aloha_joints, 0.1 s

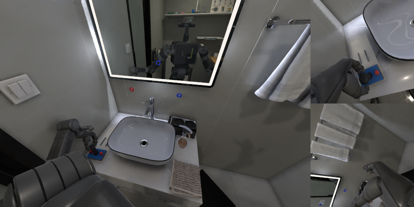R joints -6 32 45 120 93 -70 74, 384 -362 1127, 41 91 9, 85 -35 -39, 96, tips 15 -12 123, 21 106 124, 4 106 125, -13 107 122, -28 104 102. L joints -24 30 61 96 44 -94 -10, 130 613 812, -30 -29 -91, -76 -51 41, 38, tips 15 -20 124, 24 -73 125, 6 -73 125, -10 -40 66, -21 -39 60. Torso joints 334. Base. Head 35 36. Camera 67 51 1440, 65 47 -60, 58 -82 -1
[-0.410, 0.529, 1.071, 1.671, 0.764, -1.649, -0.178, 0.39, 0.015, -0.020, 0.124, 0.024, -0.073, 0.125, 0.006, -0.073, 0.125, -0.010, -0.040, 0.066, -0.021, -0.039, 0.060, -0.104, 0.555, 0.786, 2.101, 1.627, -1.214, 1.285, 1.00, 0.015, -0.012, 0.123, 0.021, 0.106, 0.124, 0.004, 0.106, 0.125, -0.013, 0.107, 0.122, -0.028, 0.104, 0.102, 0.334, 0.000, 0.000, 0.000, 0.617, 0.628]

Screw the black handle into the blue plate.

[-0.335, 0.438, 1.118, 1.747, 0.557, -1.691, 0.244, 0.39, 0.015, -0.021, 0.124, 0.024, -0.073, 0.125, 0.006, -0.073, 0.125, -0.010, -0.040, 0.066, -0.021, -0.039, 0.060, -0.104, 0.556, 0.786, 2.101, 1.628, -1.214, 1.287, 1.00, 0.015, -0.012, 0.123, 0.021, 0.106, 0.124, 0.004, 0.106, 0.125, -0.013, 0.107, 0.122, -0.028, 0.104, 0.102, 0.333, 0.000, 0.000, 0.000, 0.614, 0.627]
